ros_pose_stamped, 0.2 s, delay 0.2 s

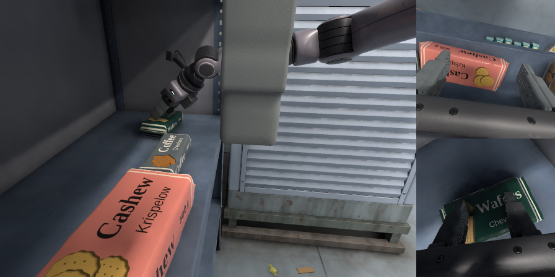R 621 -553 57, 65 -26 -71, -37 -93 0, 52. L 401 -44 254, 0 0 -100, 0 100 0, 94. Camera 407 134 301, 11 -90 -42, -99 -12 1
right_pose: {position: {x: 0.6209, y: -0.5533, z: 0.0569}, orientation: {x: 0.909, y: -0.175, z: 0.373, w: 0.069}}
right_gripper: {position: 0.0520}
left_pose: {position: {x: 0.4007, y: -0.0437, z: 0.2536}, orientation: {x: 0.000, y: -1.000, z: 0.000, w: 0.000}}
left_gripper: {position: 0.0940}

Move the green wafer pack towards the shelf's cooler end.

right_pose: {position: {x: 0.5625, y: -0.5519, z: 0.0531}, orientation: {x: 0.920, y: -0.110, z: 0.372, w: 0.049}}
left_pose: {position: {x: 0.4010, y: -0.0440, z: 0.2535}, orientation: {x: 0.000, y: -1.000, z: 0.000, w: 0.000}}
